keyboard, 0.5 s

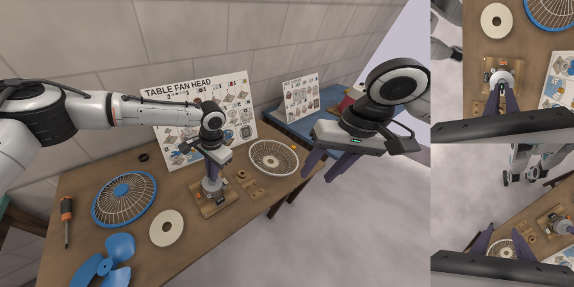R 288 344 238, 0 100 0, -97 0 24, 53. L -11 453 310, 0 100 0, -70 0 71, 14. Base. Camera 572, 0 68 73, 100 0 0

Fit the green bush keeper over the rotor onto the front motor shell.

L> f4 z15
